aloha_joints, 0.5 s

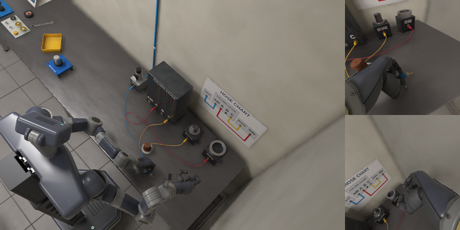R joints 64 62 -5 112 45 -106 70, 439 -464 396, 78 37 -50, 42 -91 0, 10, tips 17 29 106, 17 65 108, 7 44 74, -10 40 66, -21 39 59. L joints -23 49 -66 82 11 -75 98, 370 -272 41, -8 -47 -88, -100 7 5, 1, tips 18 -35 105, 18 -58 107, 6 -43 67, -10 -41 60, -21 -40 54. Torso joints 527. Base. Camera 45 -571 1607, 39 27 -88, 71 -69 10
[-0.406, 0.862, -1.157, 1.427, 0.188, -1.316, 1.711, 0.01, 0.018, -0.035, 0.105, 0.018, -0.058, 0.107, 0.006, -0.043, 0.067, -0.010, -0.041, 0.060, -0.021, -0.040, 0.054, 1.108, 1.082, -0.091, 1.957, 0.785, -1.849, 1.215, 0.11, 0.017, 0.029, 0.106, 0.017, 0.065, 0.108, 0.007, 0.044, 0.074, -0.010, 0.040, 0.066, -0.021, 0.039, 0.059, 0.527, 0.000, 0.000, 0.000]

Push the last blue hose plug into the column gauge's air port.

[-0.245, 0.687, -1.150, 1.838, 0.050, -1.686, 1.952, 0.00, 0.021, -0.056, 0.093, 0.023, -0.038, 0.093, 0.006, -0.045, 0.063, -0.011, -0.042, 0.056, -0.021, -0.041, 0.051, 1.108, 1.083, -0.092, 1.956, 0.784, -1.848, 1.215, 0.11, 0.017, 0.029, 0.106, 0.017, 0.065, 0.108, 0.007, 0.044, 0.073, -0.010, 0.040, 0.065, -0.021, 0.039, 0.059, 0.527, 0.000, 0.000, 0.000]
